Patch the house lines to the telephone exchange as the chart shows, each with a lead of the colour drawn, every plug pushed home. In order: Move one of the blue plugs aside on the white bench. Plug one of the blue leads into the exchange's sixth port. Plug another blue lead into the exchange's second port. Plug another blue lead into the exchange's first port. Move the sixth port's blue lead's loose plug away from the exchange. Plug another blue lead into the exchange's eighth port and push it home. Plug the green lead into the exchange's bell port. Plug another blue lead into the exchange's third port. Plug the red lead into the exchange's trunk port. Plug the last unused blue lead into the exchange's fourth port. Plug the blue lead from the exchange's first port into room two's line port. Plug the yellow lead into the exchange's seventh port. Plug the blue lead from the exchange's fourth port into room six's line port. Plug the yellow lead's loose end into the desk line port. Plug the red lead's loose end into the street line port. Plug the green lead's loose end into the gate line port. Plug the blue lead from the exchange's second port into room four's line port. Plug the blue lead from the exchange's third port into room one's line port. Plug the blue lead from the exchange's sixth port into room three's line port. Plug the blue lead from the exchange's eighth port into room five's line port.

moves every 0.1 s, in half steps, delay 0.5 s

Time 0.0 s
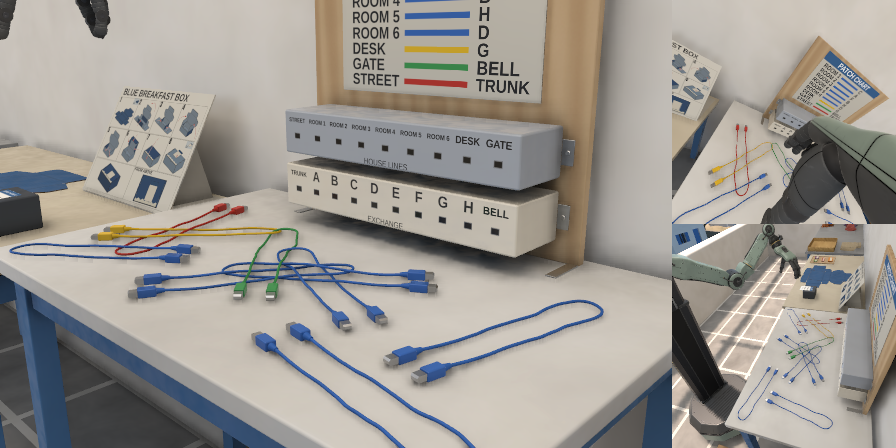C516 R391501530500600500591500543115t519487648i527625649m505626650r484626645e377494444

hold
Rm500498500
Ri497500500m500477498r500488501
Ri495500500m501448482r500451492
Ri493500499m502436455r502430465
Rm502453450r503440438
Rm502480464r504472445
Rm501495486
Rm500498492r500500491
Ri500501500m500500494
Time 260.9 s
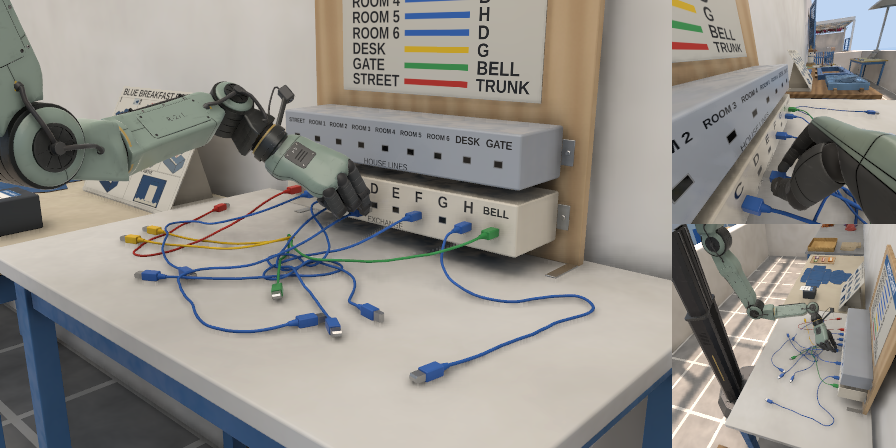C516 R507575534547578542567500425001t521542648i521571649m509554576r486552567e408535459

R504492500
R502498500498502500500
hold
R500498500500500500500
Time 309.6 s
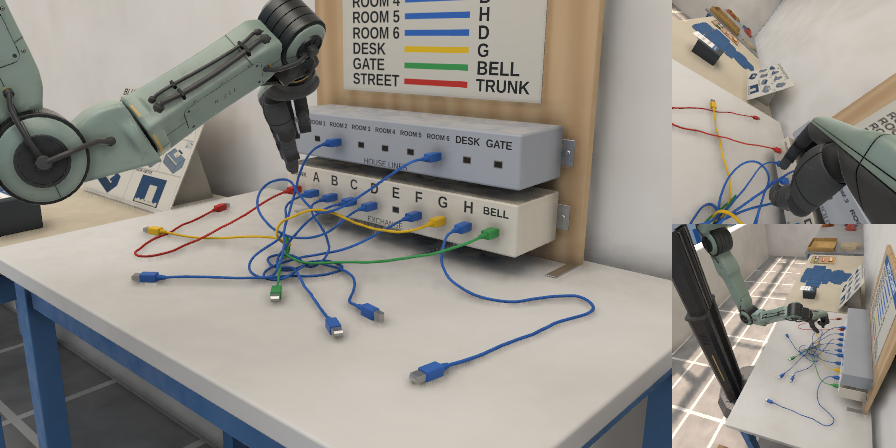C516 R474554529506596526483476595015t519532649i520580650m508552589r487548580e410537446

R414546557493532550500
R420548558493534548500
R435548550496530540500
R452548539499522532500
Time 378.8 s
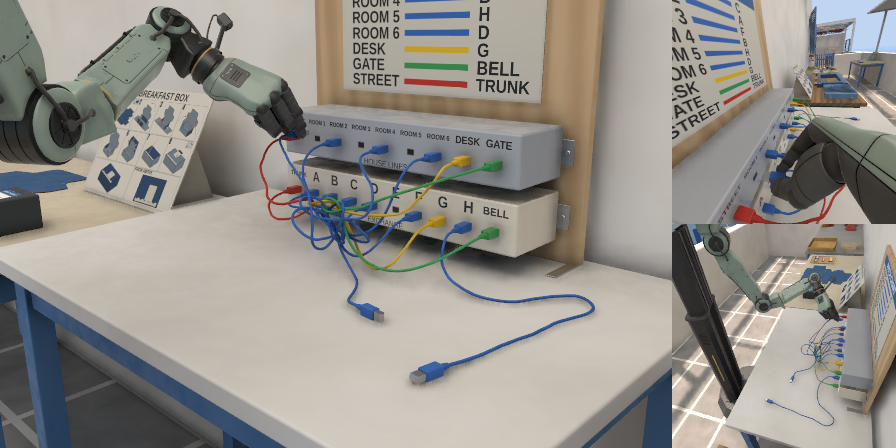C516 R482547556548576543567500426001t520541649i521570651m508554576r487551567e404530474

R500500500500502500500
R502498502500506500500m500500501r500500501
R504496502500508500500i501492498
R504498502500508500500
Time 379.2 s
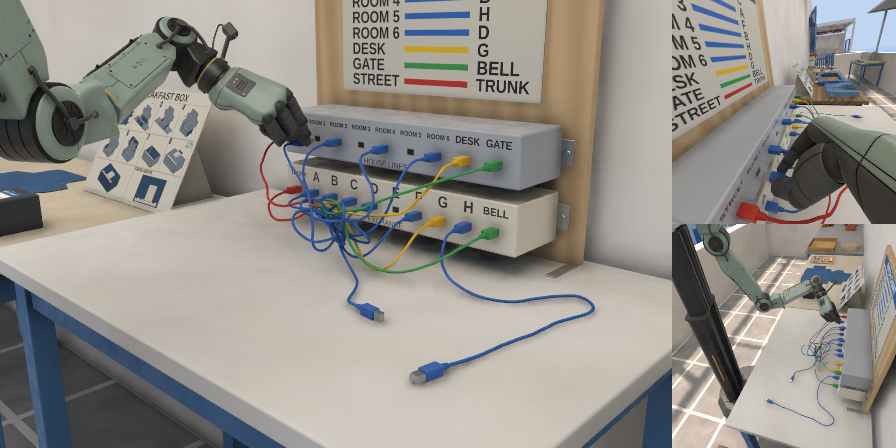C516 R482549557548576543567500426002t520541649i521570651m508554576r487551567e404530474

R502498502500506500500
hold
hold
hold
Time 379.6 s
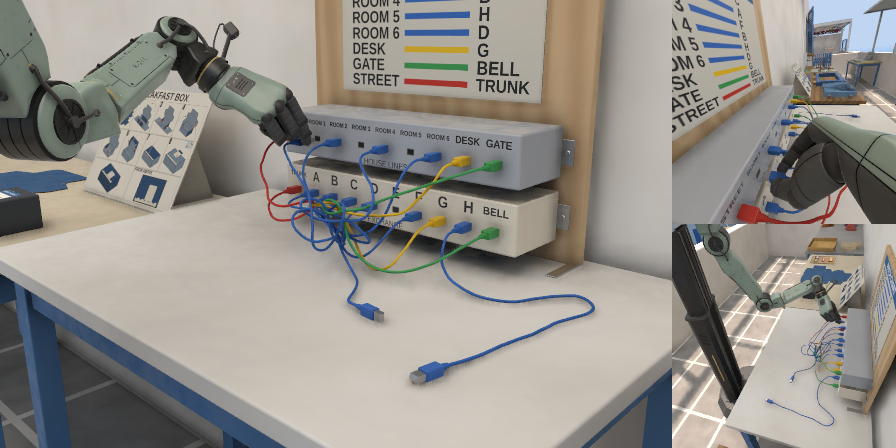C516 R483549557549576542565500424002t521541649i521570650m508554576r487551568e404530475

R500500500500498500500
R502500502
R504500504500498500500
R505500507
R507500507
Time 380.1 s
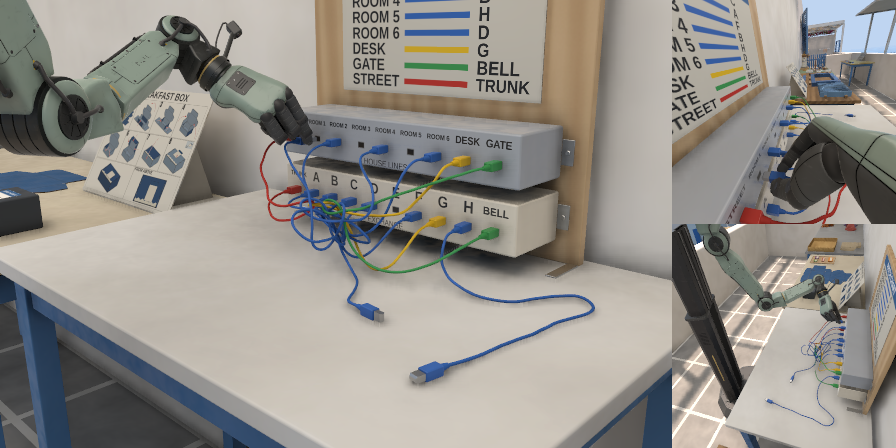C516 R483549557550576540563500422002t521541649i521570651m508554577r487551568e405529478

R507500507
R507500507
R506500505
R504500504t502508498i502490497
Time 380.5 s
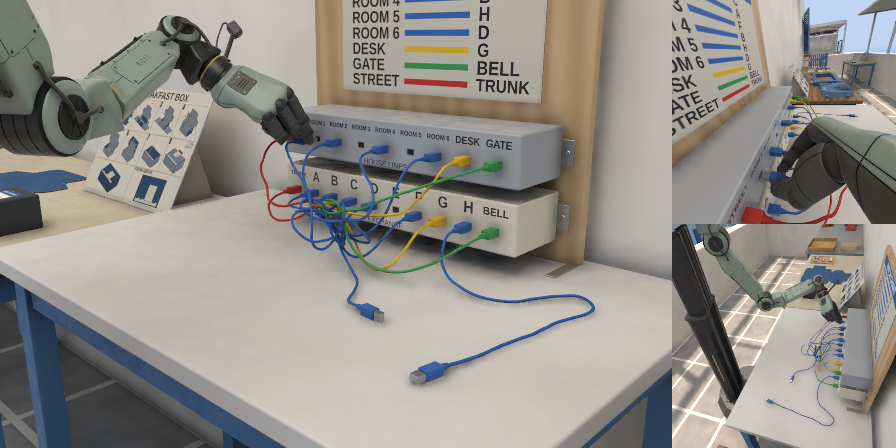C516 R484549558550576541564500423002t521541649i521570651m508554577r487551568e405528478

Rt503510497i502488496
Rt503511497i502487496m500500499r500500499
Rt503513496i502485495
Rt503514496i503484495
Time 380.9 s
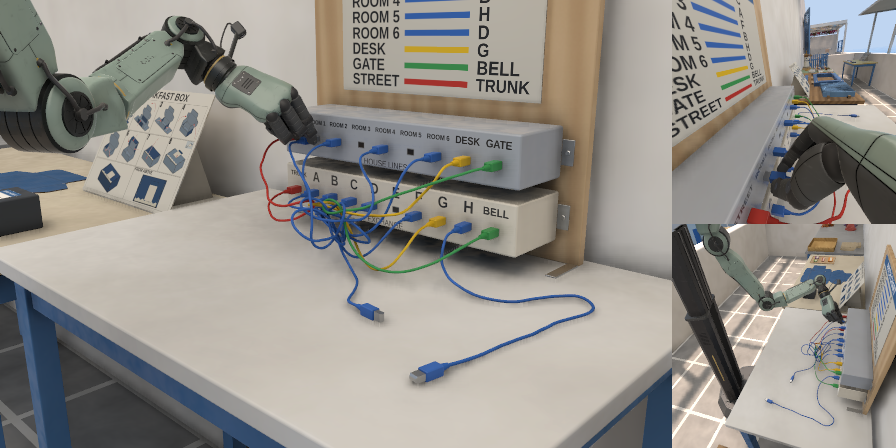C516 R485549559550576541564500423002t520541649i521570651m508554577r487551568e406528479

hold
Rt503515496i503483494
Rt503519494i503479492m500500501r500500501
R503500506500502500500t505531487i506467484
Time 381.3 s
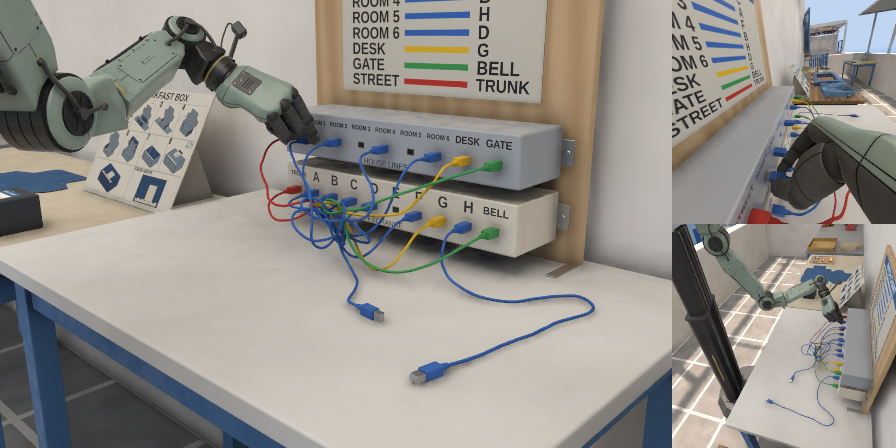C516 R485549560550576541564500423002t520541649i521570651m508554576r487551567e406528479

R503500508500504500500t506538482i508461479
R503500510500504500500
R505502513500506500500t507538482i509460479m500500499r500500499
R505502515502506500500i508460479
R507500515502504500500
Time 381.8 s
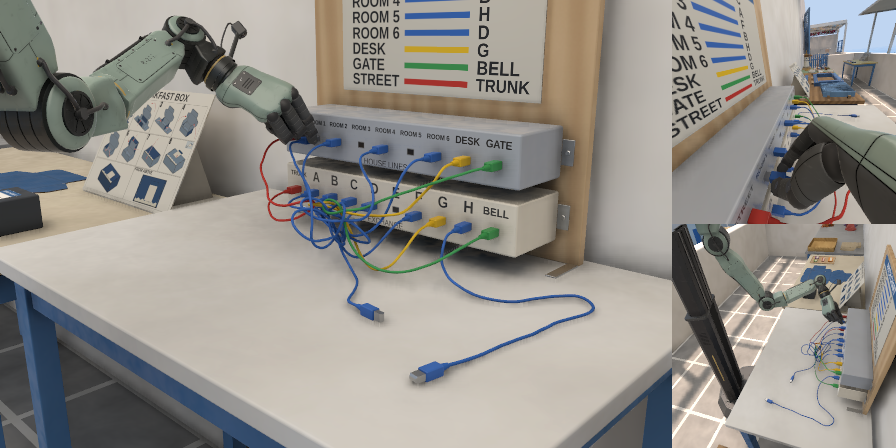C516 R485549560550576541564500423001t520542649i522570651m508554576r487551567e406528479

R508502519500504500500
R512504523500504500500
R512504523
R510506521t505537483
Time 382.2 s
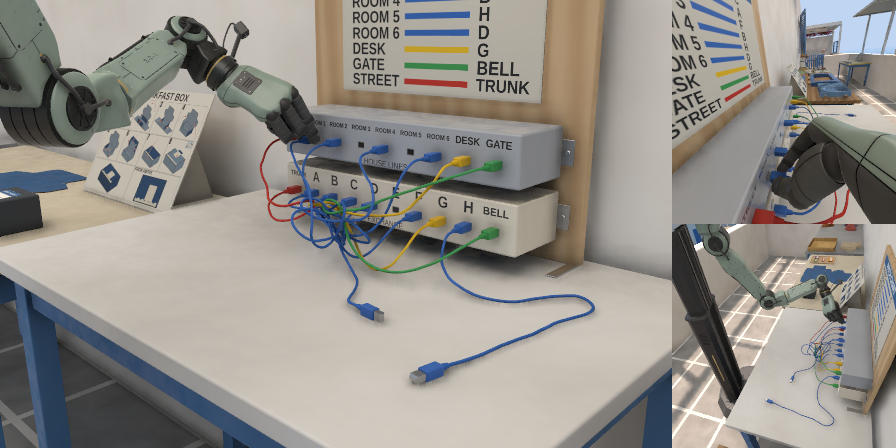C516 R486549561551577539561499420000t520543648i521570651m508554576r487551568e407526482

R505502511502494500500
R504502500502490500500
R504502500500492500500
hold
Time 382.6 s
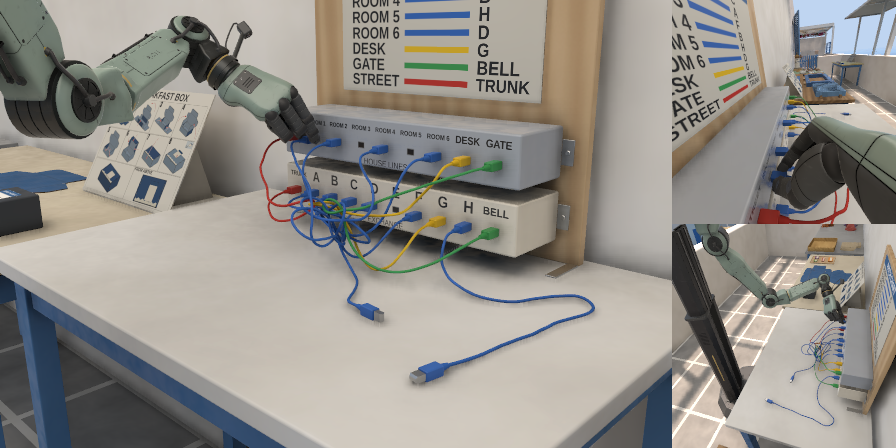C516 R487549562553577536557499418000t519544648i521571651m508554576r487551567e408524486

hold
R502500502t504528488i506468486
R500500500t501510497i502489497
R500500500500500500500t500499500i500501500
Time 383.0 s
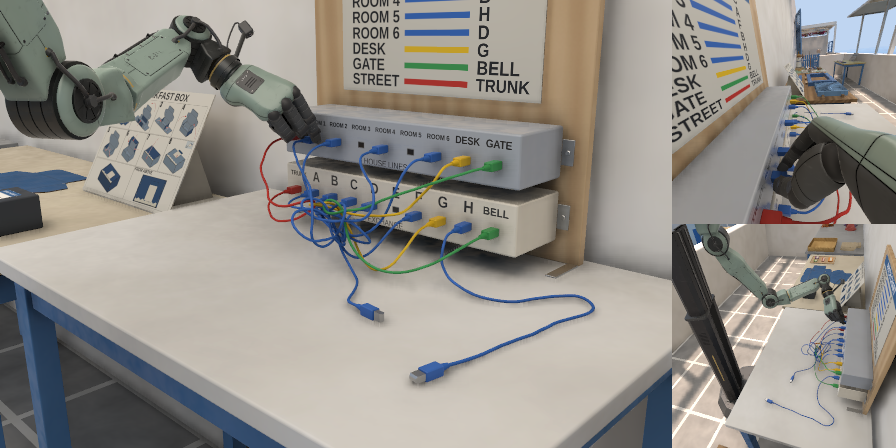C516 R487549562552577539560500420000t519544648i521571651m508554576r487551567e408525483

hold
R500502500i500501500
R498498498t500500499
R491486493t500498499i500502499
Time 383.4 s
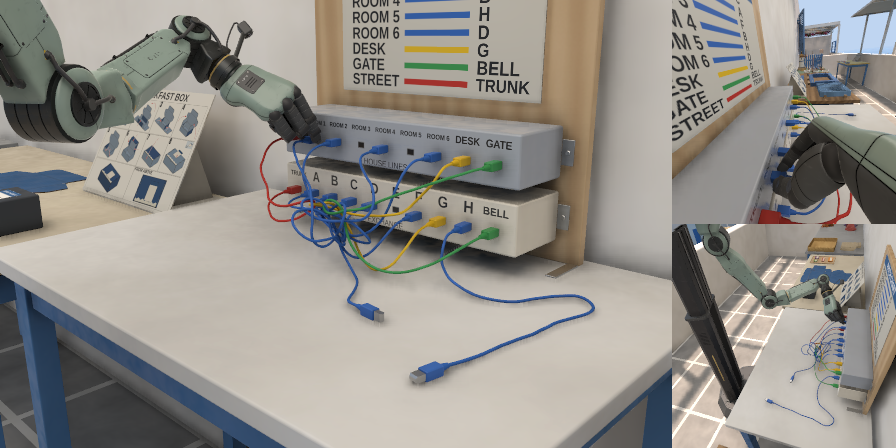C516 R487549562551577539560500420000t519544648i521571651m508554576r487551567e408525483

R485470486t500494500i499506499m500499503r500499504
R482460478498500502500t500490500i498509498m500500505r500497507
R483458472496498502500t501492501i499506499m500499509r500497508
R488466461490492503500t501496501i500502500m499500506r500499507
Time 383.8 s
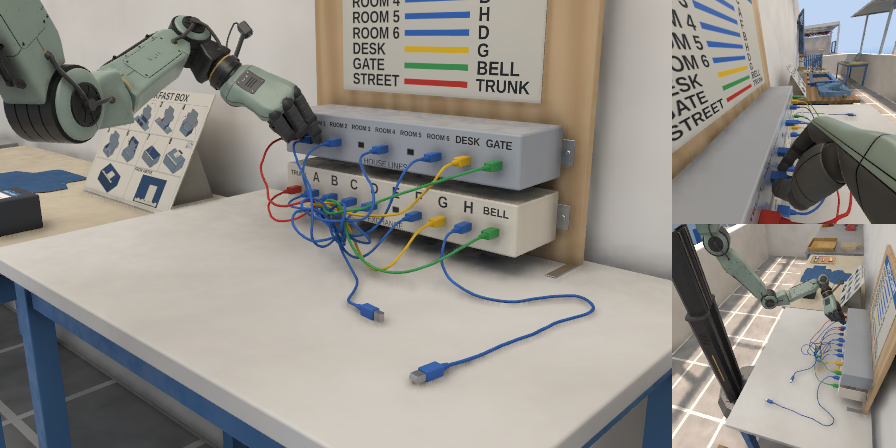C516 R487548562551577539560500420003t519541648i521573651m508554576r487551567e407525483

R495476447481486504500m499501505r500500505
R506490426471478507500m500500503r500500504
R512502407461470508500m500500503
R517510395453466505500
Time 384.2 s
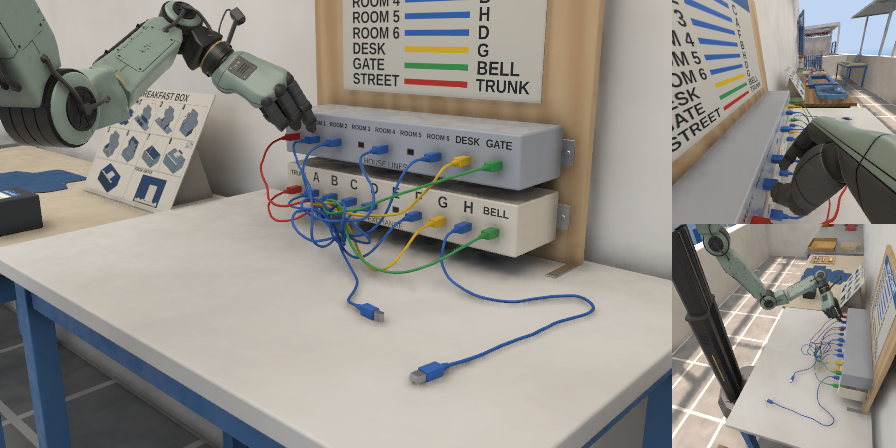C516 R483542558551577538561499421013t519534648i520580650m509554579r487549572e406526481

R519514393449462503500m500500502
R521520394447460503500m500500502
R521528394447462505500
R523534396447464505500m500500502
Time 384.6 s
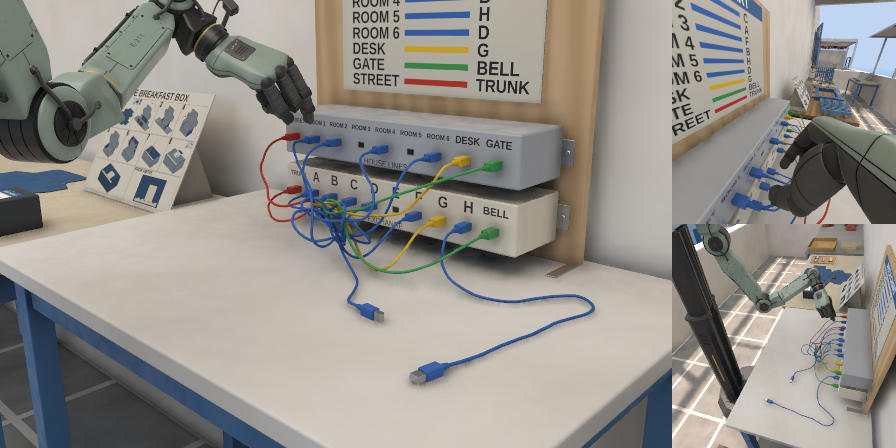C516 R483538544542585530572489431016t520532649i521581650m508553586r487548579e405530474

R525538398445462504500
R524544400445462504500
R524550404445464504500
R528556408443464506500
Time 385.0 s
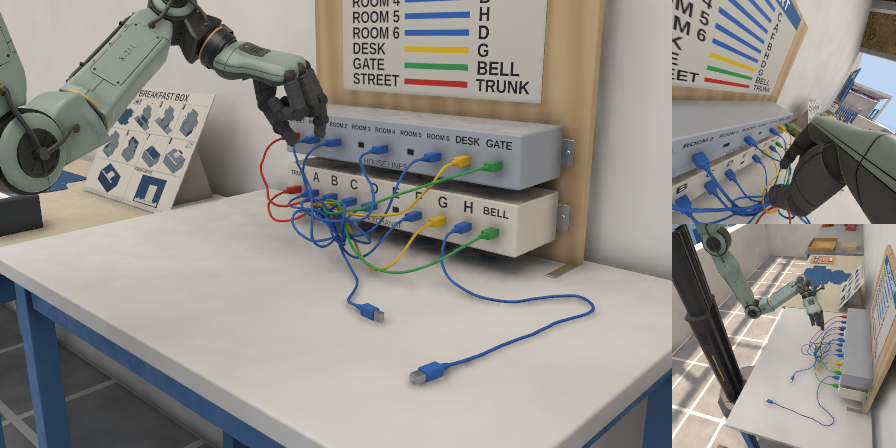C516 R487542519534594507588471463016t520532649i521581650m508553588r487548580e403536457

R529562415443464508500
R532570421443464506500
R533576431445466504500
R528574447456474501500
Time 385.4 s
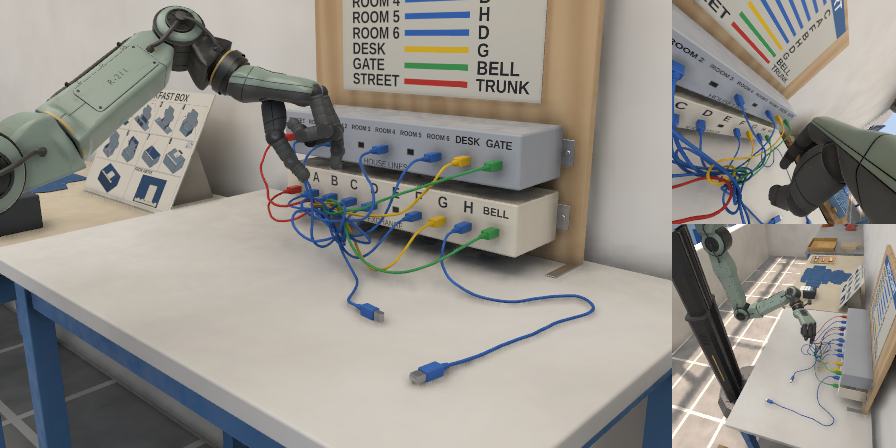C516 R494552492533591474594468508016t520532649i521581650m508553590r487548580e394539439

R520566462466480498500
R512558477480488498500
R505546490492494499500
R502526498
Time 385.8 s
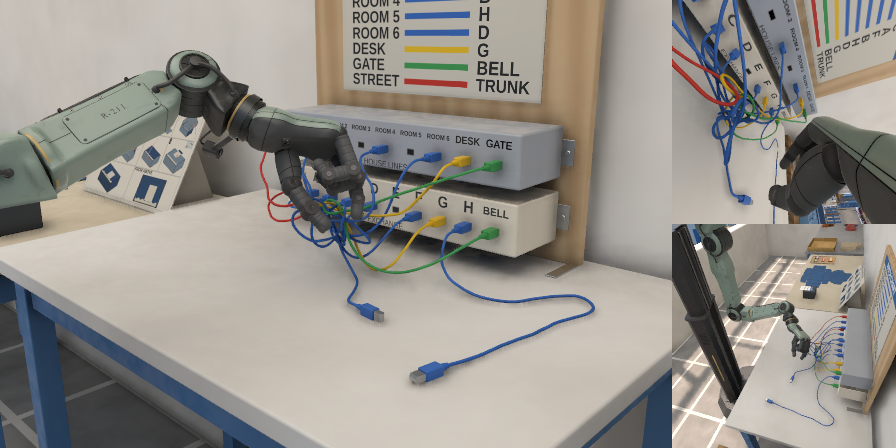C516 R501565476538577450590482541016t520532649i521581650m508553590r487548580e390540434

hold
R500500500500500498500
hold
hold
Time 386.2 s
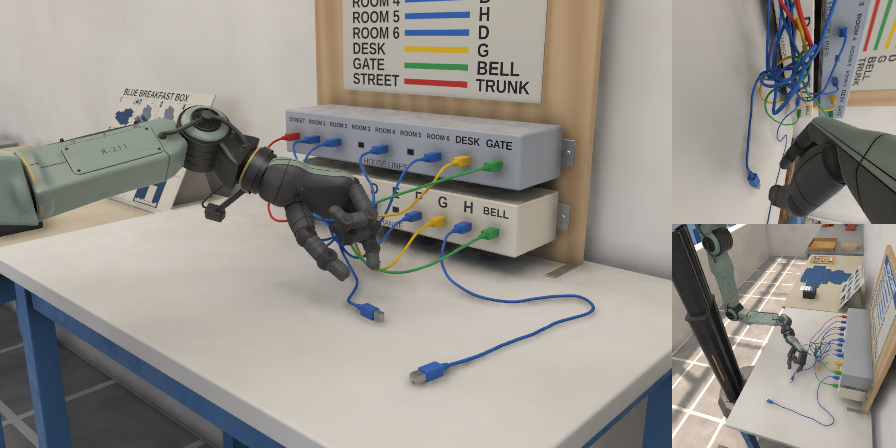C516 R505579467546565439583493555016t520532649i521581650m508553590r487548580e386540431

R505508492500498500500
R508516485500496500500
R508522481
R506522483500496500500
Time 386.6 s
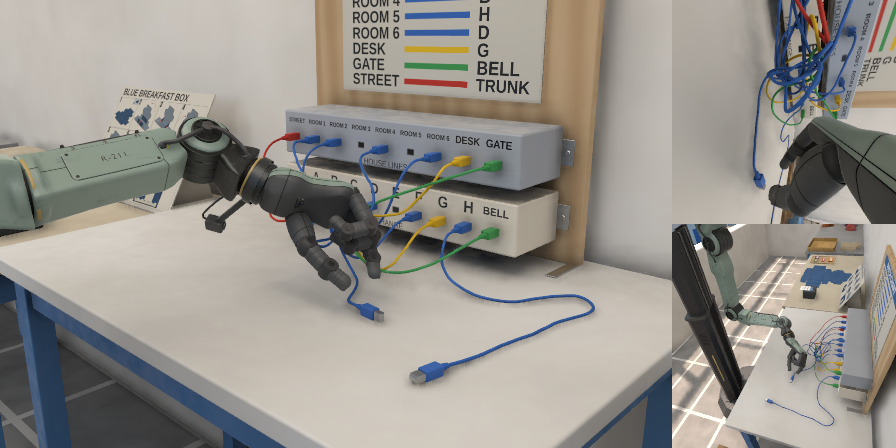C516 R505580467546564439583492555016t520532649i521581650m508553590r487548580e386540431

R503524486
R501524492
R501522494
R498520498
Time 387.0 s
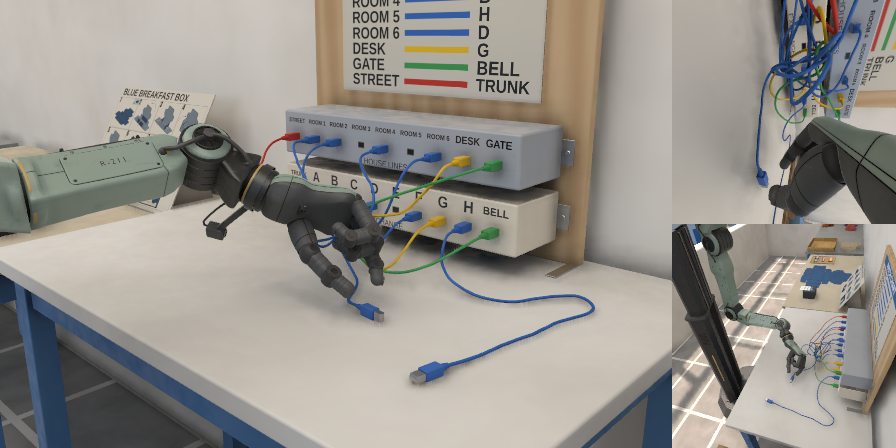C516 R507583465547564440582492556016t520532649i521581650m508553590r487548580e385540431

R498512500
hold
hold
R496500496
